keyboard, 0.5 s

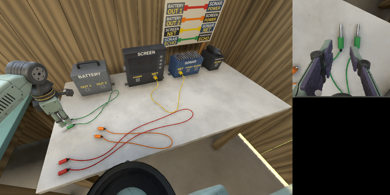R -377 449 289, -5 100 -4, -64 0 77, 32. Base. Head -17 47. Camera 1321, 0 73 69, 100 0 0

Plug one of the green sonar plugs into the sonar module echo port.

> d9 f37 w4
